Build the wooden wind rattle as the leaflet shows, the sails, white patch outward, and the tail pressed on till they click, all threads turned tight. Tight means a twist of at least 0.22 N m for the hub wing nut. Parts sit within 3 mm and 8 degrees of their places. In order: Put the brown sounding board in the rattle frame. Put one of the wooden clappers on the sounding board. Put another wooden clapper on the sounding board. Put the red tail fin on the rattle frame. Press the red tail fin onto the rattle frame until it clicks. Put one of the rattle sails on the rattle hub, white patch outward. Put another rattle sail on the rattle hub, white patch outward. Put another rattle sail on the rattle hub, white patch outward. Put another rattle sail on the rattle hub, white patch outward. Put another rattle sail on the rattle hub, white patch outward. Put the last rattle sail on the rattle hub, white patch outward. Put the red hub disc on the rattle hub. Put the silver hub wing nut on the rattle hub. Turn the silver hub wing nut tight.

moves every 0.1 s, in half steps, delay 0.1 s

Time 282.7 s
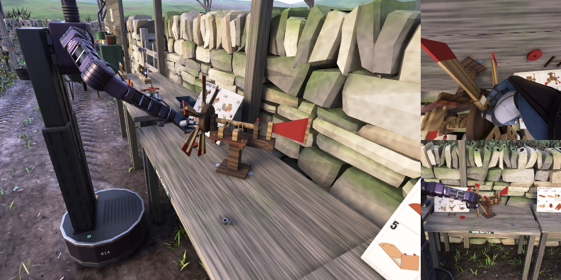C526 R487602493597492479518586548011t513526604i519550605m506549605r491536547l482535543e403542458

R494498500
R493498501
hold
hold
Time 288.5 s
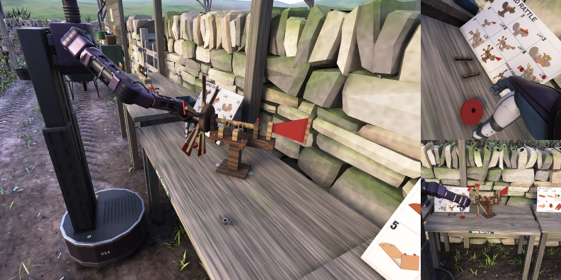C526 R476635544501600498562501579073t513496605i520582606m505582605r491534556l482533550e415563488

R499502504504502501500
R497500503501502501500
R497500503
hold
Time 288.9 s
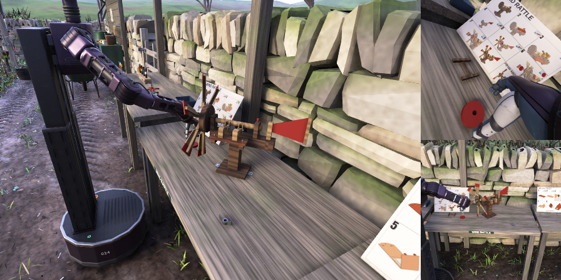C526 R476636544500600500563500578073t513496605i520582606m505582605r491534556l482533550e415564489

hold
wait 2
R499518501
R499540501
R499556501
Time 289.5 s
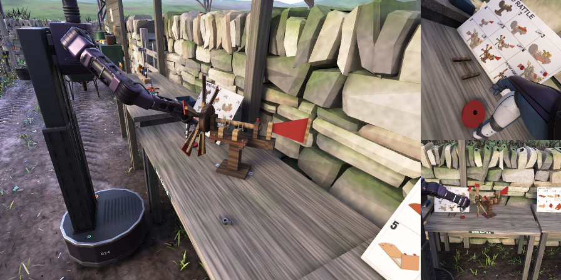C526 R476639544499600500563500578073t513496605i520582606m505582605r491534556l482533550e415565491

R500558500
R500552500
R497542500
R499522501
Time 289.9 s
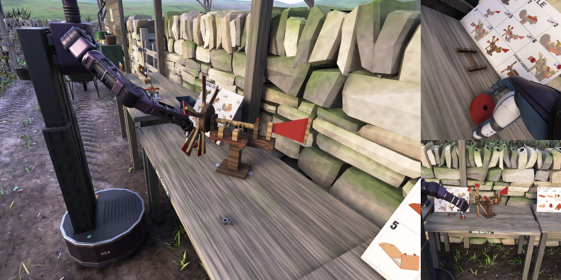C526 R477649544499600500563500578073t513496605i520582606m505582605r491534556l482533550e414570497

R497508500
hold
hold
Rm501500500
R499500501500498500500t500504500i500496500m501495500
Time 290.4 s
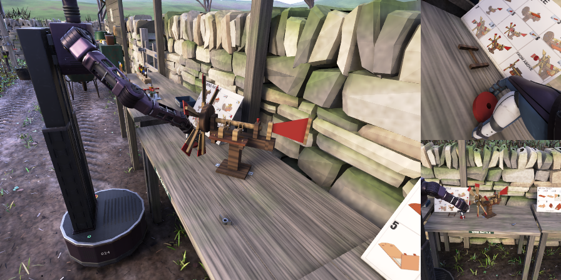C526 R477651544500600500563500578073t513496605i520582606m505582605r491534556l482533550e414571500

Rm500495500
Rt500504500i500496500m500495500
Rt500504500i500496500m500495500
Rt500504500i500496500m500495500
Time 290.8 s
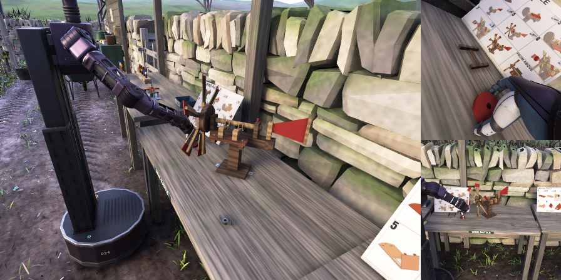C526 R477651544500600500562500578064t513501605i520577606m505578605r491534556l482533550e414571500

Rt500504500i500496500m500495500
Rt500504500i500496500m500495500
Rt500504500i500496500m500495500
Rt500504500i500496500m500495500
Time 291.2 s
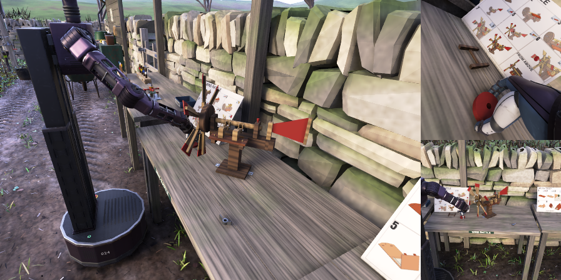C526 R477651544500600500562500578054t513506605i520572606m505573605r491534556l482533550e414571500

Rt500504500i500496500m500495500
Rt500499500i500496500m500495500
Rt500503500i500499500m500498500
Rt500513499i500496499m500495499r500500498l500500498
Rt501523497i500492499m500492498
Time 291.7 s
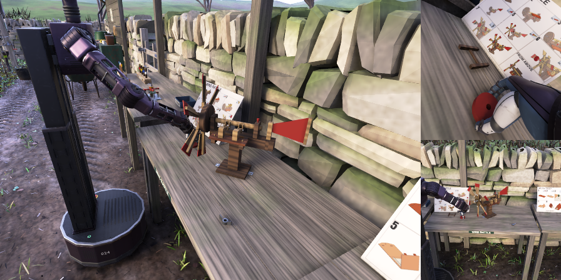C526 R477651544500600500562500578050t513508605i520570605m505570605r491534555l482533549e414571500

R499494501t501524496i499490499m500490498r500500497
R499476501t502524496i499488499m499487498l501500498
R499452501i499487499r500500498
R497426500499500496500r500500498l501500498e511458439
R496412496494500491500r500500498l500500498
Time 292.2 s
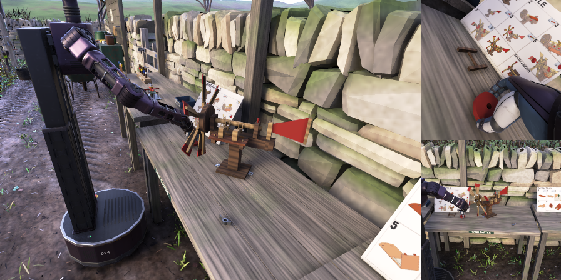C526 R477645544500600500562500578048t513509605i520569605m505570605r491534552l483533547e415567493

R492422489489498483500
R488444481483496474500t501524496r500500498l500500498
R486460477481494469500
R486462474479494464500
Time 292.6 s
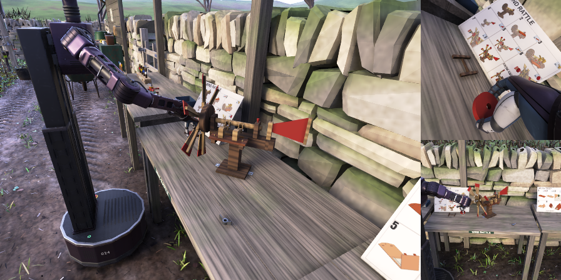C526 R476633541511599493561499579048t513509605i520569605m505570605r492534551l482533545e414562484

R488462476479494464500r500501498l500501499
R489464474478494466500
R489466474478494466500
R488466473478494466500
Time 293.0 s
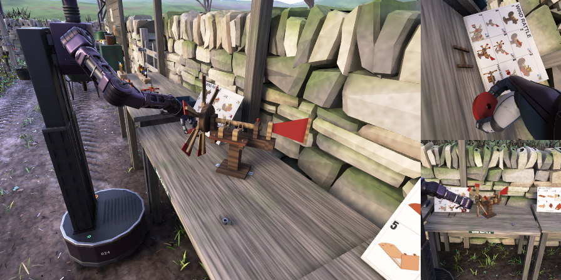C526 R474624535536591480557496582048t513509605i520569605m505570605r492534548l482534544e407562474

R488466473478496466500
R489466474478496466500t500524496r500501499l500501499
R489466474478494466500
R489466474478494466500
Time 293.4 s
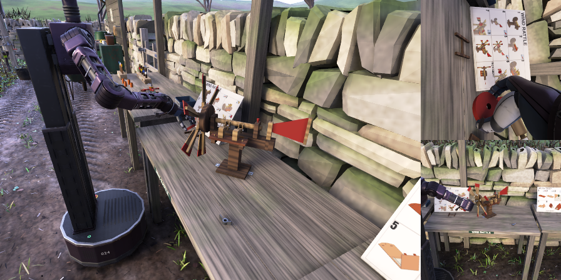C526 R473617529557576469553494585048t513509605i520569605m505570605r492535548l482535543e401563469

R491466473478494466500
R489468474479496464500
R491468473478494463500
R491468473478494466500
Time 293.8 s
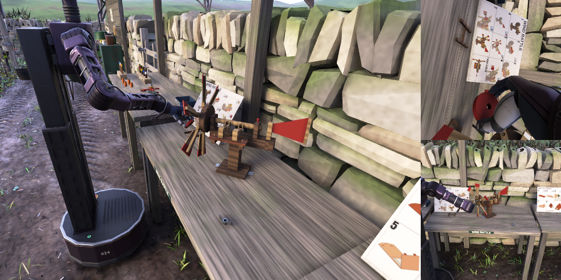C526 R472611524572559463549495587048t512509605i520569605m505570605r492535547l482535543e397563466

R491468473478494466500
R491468473478496466500e483490483
R491468473478496466500
R492468474478496466500
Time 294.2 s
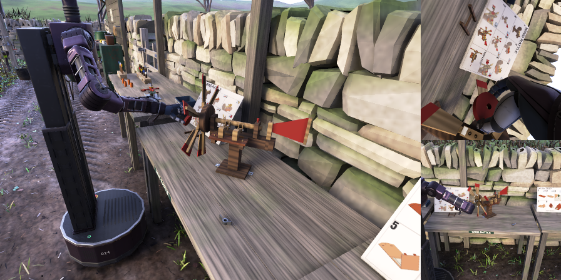C526 R471603518586531459544496590048t512509605i520569605m505570605r492535547l482535543e393561461

R492470474478494466500
R495472474481494469500
R513478473485496476500
R533484471489498483500
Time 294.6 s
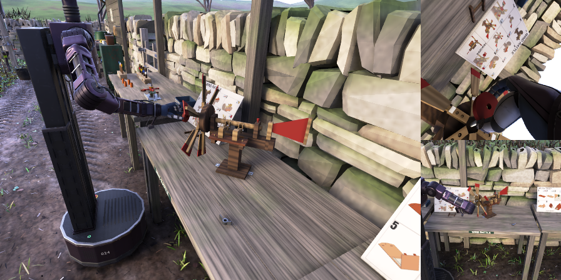C526 R470597512592506460540499592048t512509605i520569605m505570605r492535547l482535543e390559459

R539492477
R529496486
R517498495
R509498497
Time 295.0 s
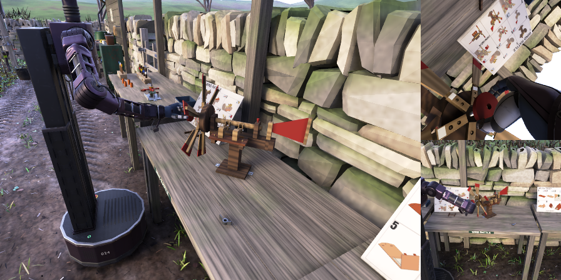C526 R477595508592500461539500592048t512509605i520569605m505570605r492535547l482535543e391559459

hold
R501500501
R501500501
hold
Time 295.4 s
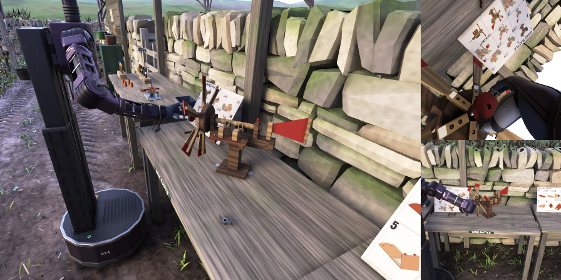C526 R477595508592500460540500592048t512509605i520569605m505570605r492535547l482535543e392559459

hold
hold
R507500499500500497500
R516502496
R517502495500500497500
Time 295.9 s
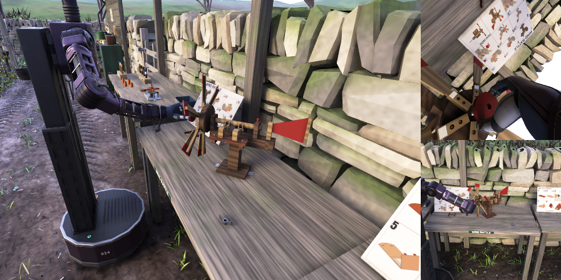C526 R479595507592499461539500592048t512509605i520569605m505570605r492535547l482535543e392559460

R513500496
R509500497
R509498497
R511498497t502524496r500501499
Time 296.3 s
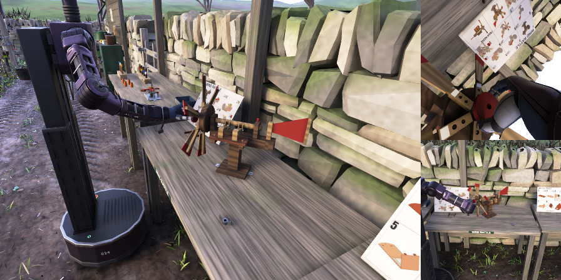C526 R481596506592499461539499592048t512509605i520569605m505570605r492535547l482535543e393560461

R513498496
R514500495
R514500495
R516498496
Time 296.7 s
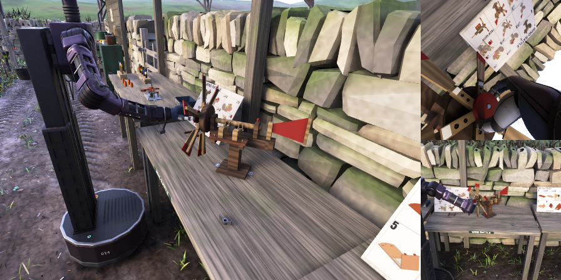C526 R484596505592499461539499592048t513509605i520569605m505570605r492536547l482535543e393560461

R516498496
R514500495
R510500496
R507498499
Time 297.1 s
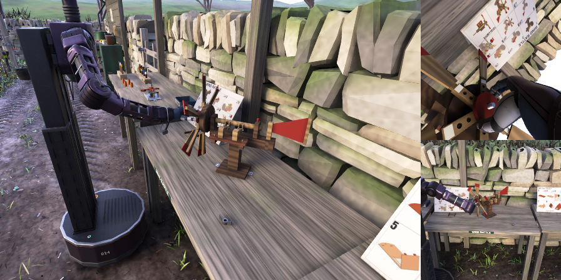C526 R487596504592499461539499592048t513509605i520569605m505570605r492536547l482535543e394560462

R504498499
hold
hold
hold
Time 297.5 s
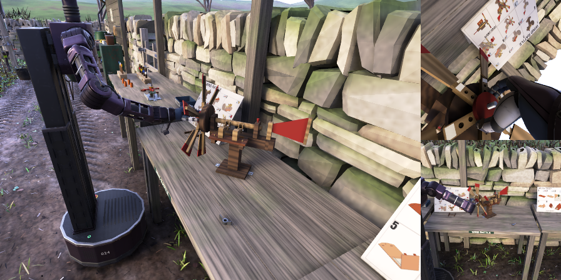C526 R488595503592499461539499592048t513509605i520569605m505570605r492536547l482535543e395560462

hold
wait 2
R500500503e486520505
Re470536509
Re463546514
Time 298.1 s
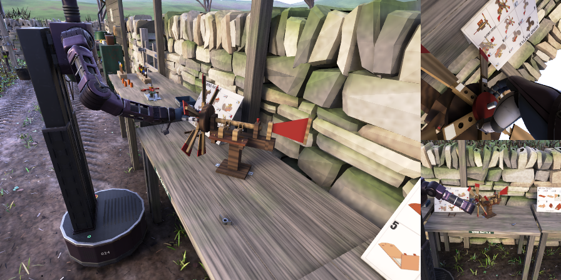C526 R488595504592499461539499592048t513509605i520569605m505570605r492536547l482535543e392563463

Re462546518
Re463548522
R500500500e463550528
Re463550533
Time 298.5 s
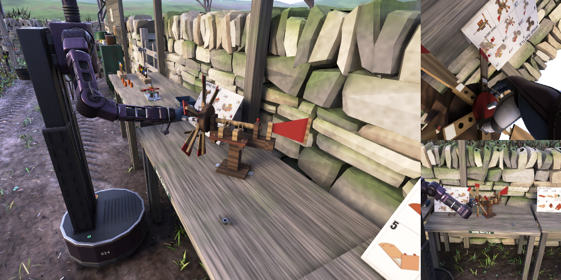C526 R488595504592499461539499592048t513509605i520569605m505570605r492536547l482535543e385572467

Re464552540
R500500500500502500500e465550547
Rt501521497i499489499m501489498e469546549
Rt500509500i499495500m500495500
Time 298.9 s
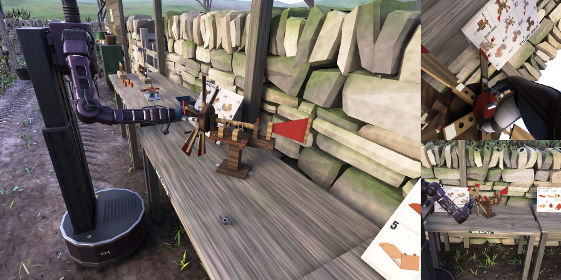C526 R488595504592499460539499592048t513509605i519569605m505570605r492536547l482535543e378582475

Rt500499500i500501500m500501500e491516520
Rt501497500i500503500m499503500
Rt501496500i500505500m500505500
Rt501492500i500509500m500509500r500499503l500499503
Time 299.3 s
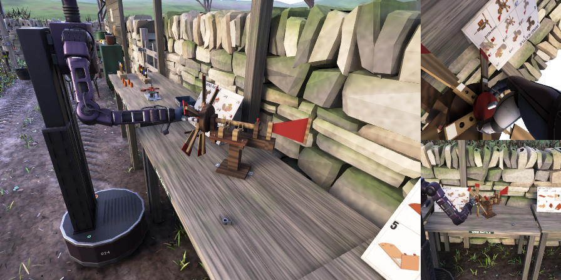C526 R488596503592499460540499592054t513506605i519572605m505573605r492536547l482535543e376584477

Ri501509500m500509500
Rt500496500i501508500m501508500r500498506l501498505
Ri501502500m500501500r500499503l500500503
Rt500501500i500498500m500498500
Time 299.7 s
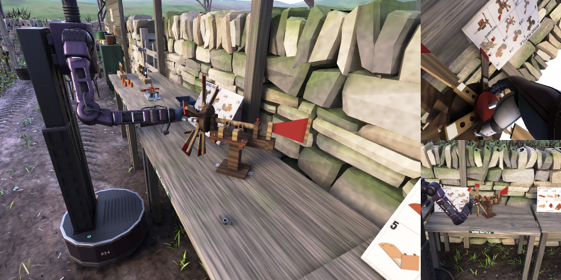C526 R488596503592499460540499592069t513500605i520581606m505581605r492534551l482534547e377584477

Rm500497500r500500502l500500501
Rl500500501
hold
Rr500500502l500500501
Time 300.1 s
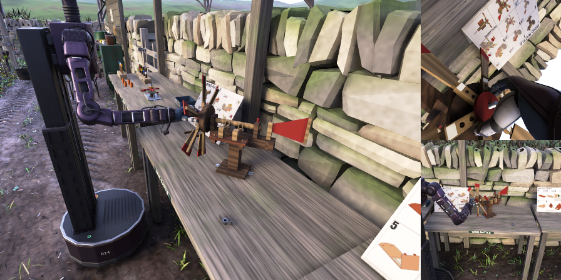C526 R488596503592499460540499592065t513500605i520578606m505579605r492534553l482534548e377584477

R497498503l501499502
R481498510
R462498518
R439500529
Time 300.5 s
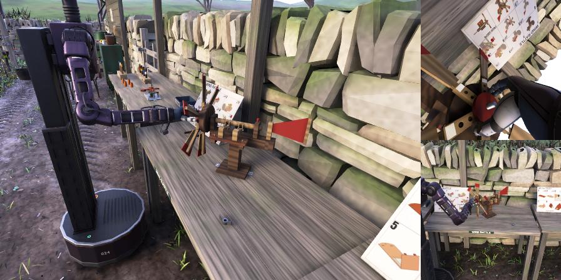C526 R485595505592499460540499592065t513501605i520578606m505579605r492534555l482533550e375583476

R422500537
R413502534500506506500
R412506524503514514500
R425510509505522523500
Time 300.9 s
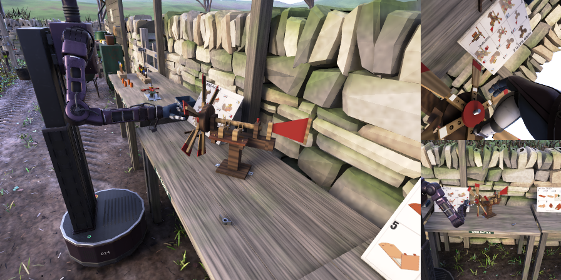C526 R469596510590503457543500590065t513501605i520578606m505579605r492534555l482533550e365582471

R435516499507526527500
R445518492507528530500
R448520489505526531500e492492489
R449518488508526531500e494494491
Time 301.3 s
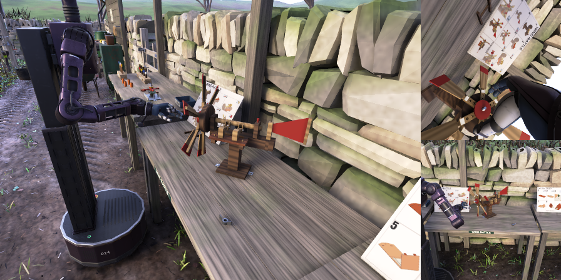C526 R457600508579522442558507581065t513501605i520578606m505579605r492534555l482533550e362580468

R449518485509526533500
R454518484511526531500
R456518481512524533500
R461518480515522533500
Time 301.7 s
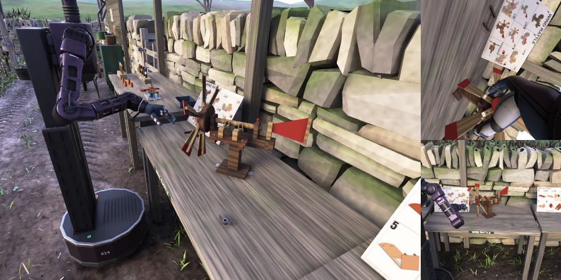C526 R447605504561541433568515571065t513501605i520578606m505579605r492534555l482533550e361579467

R464518477516522531500
R467520474516520531500
R468520473519520531500
R469520468522518531500
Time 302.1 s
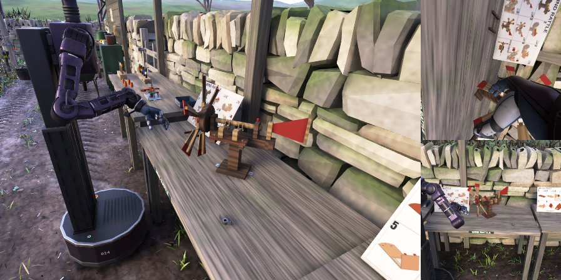C526 R440609499543558431573522565065t513501605i520578606m505579605r492534555l482533550e360578466

R472520466525518529500
R475520463526518527500
R477520461529518525500
R478522457531516523500
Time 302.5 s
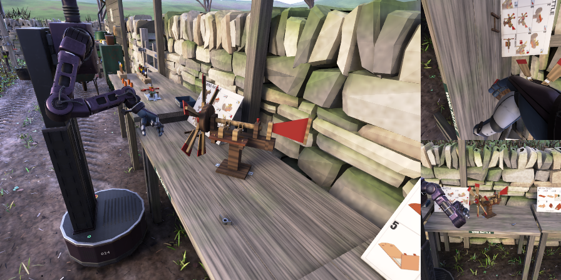C526 R434614491520578440576527560065t513501605i520578606m505579605r492534555l482533550e358572460

R481524454534514520500
R484524452535514516500
R490524449535514513500
R492526443537514509500
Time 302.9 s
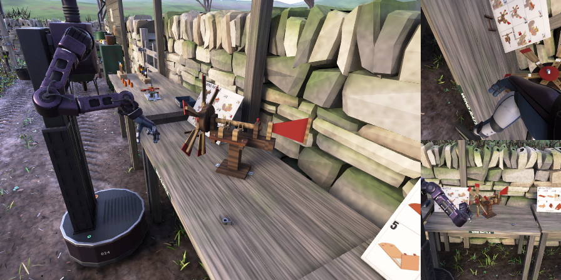C526 R430619482504591459578522558065t513501605i520578606m505579605r492534555l482533550e353565454

R498526441538514505500
R500526439538514502500
R504526441537514501500
R504522446533514499500
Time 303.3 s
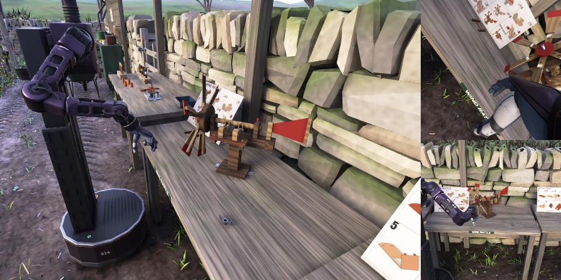C526 R430624472499598480582512556065t513501605i520578606m505579605r492534555l482533550e350560451

R505518453527512496500
R503514466520510498500
R505510476514508497500
R503504489509504497500
